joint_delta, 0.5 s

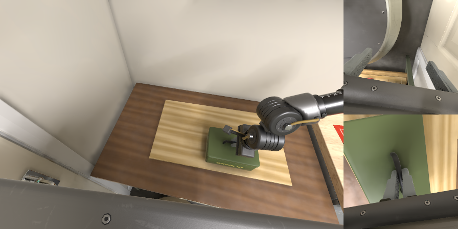R joints 89 33 -122 132 -62 -42 -84, 421 -222 925, 34 6 -94, 94 -8 34, 9. L joints -11 3 -11 22 0 -5 -1, 71 274 425, 9 0 -100, 21 98 2, 110. Torso joints 834. Camera 122 8 1519, 57 7 -82, 12 -99 0

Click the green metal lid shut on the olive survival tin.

R480505501484515488473491 L500500500502500499500500
